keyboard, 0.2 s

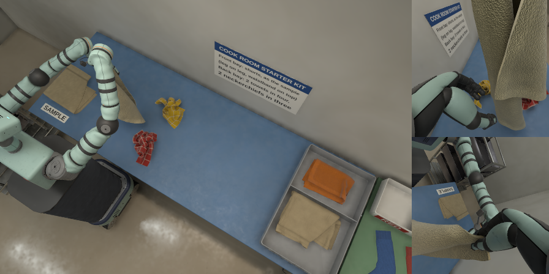R -482 1114 738, 16 96 25, -93 6 37, 0, tips 10 34 105, 18 39 105, 4 44 106. L -531 1338 814, -8 89 -45, -99 -12 -8, 38, tips 12 -14 105, 18 -65 106, 3 -65 105. Base. Camera 1707, -2 94 34, 100 2 0

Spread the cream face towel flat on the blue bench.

L> d5 s6
